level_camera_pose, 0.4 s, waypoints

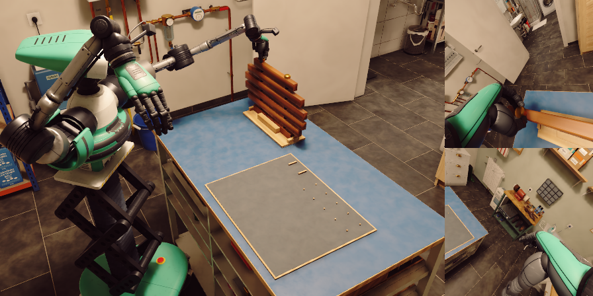R -188 503 832, 0 100 0, 70 0 -71, 96, tips 15 -12 123, 21 106 124, 4 106 125, -13 107 122, -28 104 102. L 147 778 1769, 1 100 1, -39 2 -92, 18, tips 16 -31 123, 24 -64 125, 6 -66 124, -10 -40 64, -21 -39 57. Base. Camera 1096, -3 58 81, 100 5 0
R453626458500600500570500429096t500500500i500500500m500500500r500500500l500500500 L537695692501600501461502408018t500500500i500500500m500500500r500500500l500500500 B500500500

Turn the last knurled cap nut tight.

L536695692500600501404501473003t500494498i499503499m500503499r500500496l500500496
